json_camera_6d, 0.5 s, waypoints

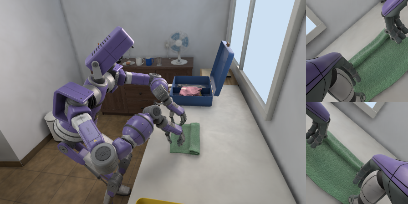R 114 207 932, 8 87 49, 100 -5 -7, 25, tips 15 27 124, 21 67 125, 4 66 125, -13 67 121. L 147 131 1071, 8 87 49, -93 -12 36, 24, tips 15 -27 124, 21 -67 125, 4 -66 125, -12 -66 121. Base. Camera 690, -7 -87 -49
{"right": {"position": [0.114, 0.207, 0.932], "rotation": [0.038, -0.497, 0.867, 0.996, -0.046, -0.071], "gripper": 0.025, "thumb": [0.015, 0.027, 0.124], "index": [0.021, 0.067, 0.125], "middle": [0.004, 0.066, 0.125], "ring": [-0.013, 0.067, 0.121]}, "left": {"position": [0.147, 0.131, 1.071], "rotation": [-0.370, 0.483, -0.794, -0.926, -0.122, 0.357], "gripper": 0.024, "thumb": [0.015, -0.027, 0.124], "index": [0.021, -0.067, 0.125], "middle": [0.004, -0.066, 0.125], "ring": [-0.012, -0.066, 0.121]}, "base": [0.000, 0.000, 0.000]}

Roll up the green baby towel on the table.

{"right": {"position": [0.115, 0.216, 0.935], "rotation": [0.035, -0.498, 0.866, 0.997, -0.041, -0.064], "gripper": 0.006, "thumb": [0.016, 0.036, 0.122], "index": [0.021, 0.062, 0.124], "middle": [0.004, 0.063, 0.124], "ring": [-0.013, 0.066, 0.121]}, "left": {"position": [0.147, 0.145, 1.079], "rotation": [-0.363, 0.483, -0.797, -0.929, -0.124, 0.348], "gripper": 0.011, "thumb": [0.016, -0.035, 0.122], "index": [0.021, -0.063, 0.124], "middle": [0.004, -0.064, 0.124], "ring": [-0.012, -0.066, 0.121]}, "base": [0.000, 0.000, 0.000]}
